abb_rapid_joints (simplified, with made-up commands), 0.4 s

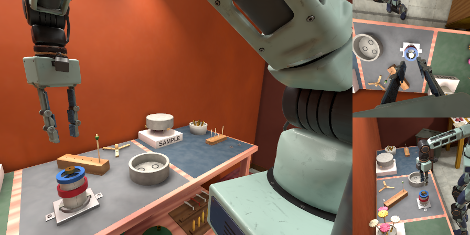R joints -87 48 -61 81 43 76 162, 382 436 237, -1 1 -100, -65 76 1, 38. Torso joints 417. Base. Camera -116 304 389, 91 -33 -26, -34 -94 1
MoveAbsJ [-86.6,48.0,-61.1,81.0,42.8,75.8,162.2], v10, fine, tool0;
g_MoveTo 38.0;
Set_torso [416.8];
Set_base [0.0,0.0,0.0];

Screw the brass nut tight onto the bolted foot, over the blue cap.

Stop;
